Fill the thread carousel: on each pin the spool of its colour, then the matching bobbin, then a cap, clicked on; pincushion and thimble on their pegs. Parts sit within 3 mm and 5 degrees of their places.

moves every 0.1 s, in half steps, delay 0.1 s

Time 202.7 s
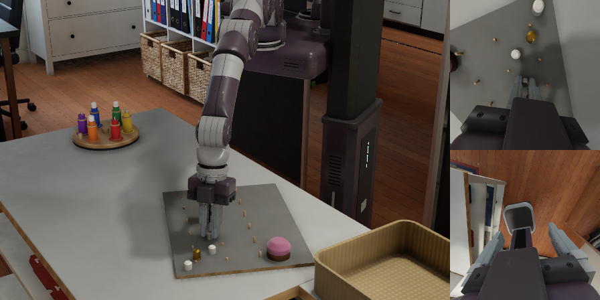C524 R513655820499600500549500587094e547539811 L500703577496599487407501535015e516610643

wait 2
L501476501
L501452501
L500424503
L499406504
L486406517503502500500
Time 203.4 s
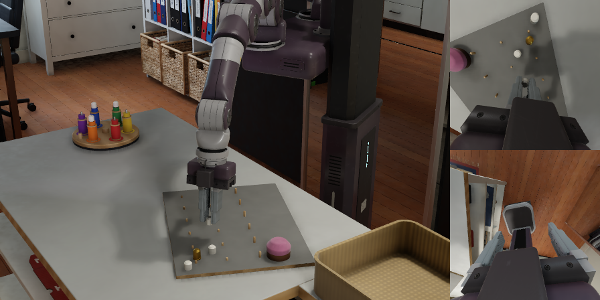C524 R513655820499600500549500587094e547539811 L500688577495599486406501535015e516596644

L468422531501506501500
L446454551500510500500
L429480567501512499500
L423494576501514499500
L422498577501514501500
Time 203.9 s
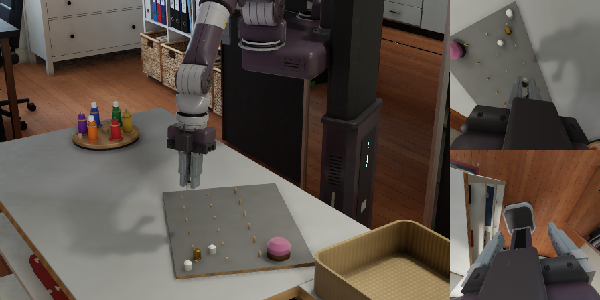C524 R513655820499600500549500587094e547539811 L485677592495599487410501544015e508580652

L423498579501514501500
L426498579501516501500
L428498580501516501500
L429498581501516501500
L432498584501518501500
